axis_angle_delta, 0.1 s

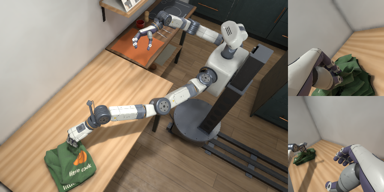R 445 371 1112, -44 69 -57, 79 60 12, 57, tips 15 10 125, 21 82 125, 4 83 125, -12 83 122, -28 85 109. L 370 978 929, 11 33 -94, -31 -88 -35, 3, tips 15 -34 125, 21 -52 126, 3 -51 126, -12 -47 122, -28 -49 109. Base. Camera -101 1078 1917, 32 -46 -83, -76 -65 7

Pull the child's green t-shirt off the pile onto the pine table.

right position: 0.0 0.0 0.0; gripper: 5.8; thumb: 0.0 0.0 0.0; index: 0.0 0.0 0.0; middle: 0.0 0.0 0.0; ring: 0.0 0.0 0.0; little: 0.0 0.0 0.0
left position: -0.2 -0.3 0.6; rotation: -0.95 0.29 -0.14 2.4; gripper: 0.0; thumb: 0.4 -3.5 -1.5; index: -0.2 2.0 -0.9; middle: 0.1 0.8 -0.5; ring: 0.1 0.3 -0.2; little: 0.0 0.0 0.0
base: 0.0 0.0 0.0
